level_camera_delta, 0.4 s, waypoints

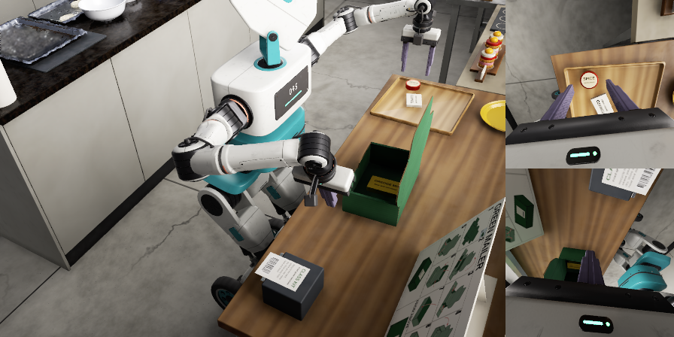R 129 849 889, 20 91 37, -88 0 47, 0. L 554 966 1711, 0 100 0, 87 0 -49, 80. Base. Camera 1869, -5 63 77, 100 8 0

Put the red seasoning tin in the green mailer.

R500500500 L498550498500500500497 B500500500
